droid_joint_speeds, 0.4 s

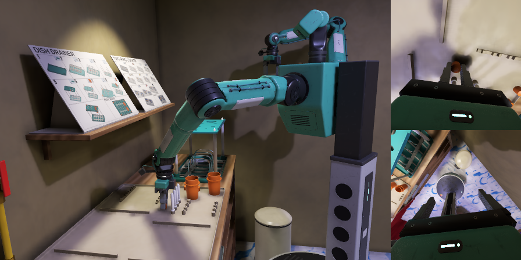R joints 162 37 -132 120 -39 79 -123, 399 -178 525, 0 0 -100, 0 -100 0, 110. L joints 10 92 -51 99 81 -46 51, 374 635 27, 6 4 -100, 62 -78 0, 23. Torso joints 700. Base. Camera -530 1232 546, 74 -64 -19, -66 -75 -4

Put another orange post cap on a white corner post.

[0.00, 0.00, 0.00, 0.00, 0.00, 0.00, 0.00, 0.00, 0.10, 0.20, 0.13, 0.25, 0.11, -0.21, 0.08, 0.87, 0.000, 0.000, 0.000, 0.000]
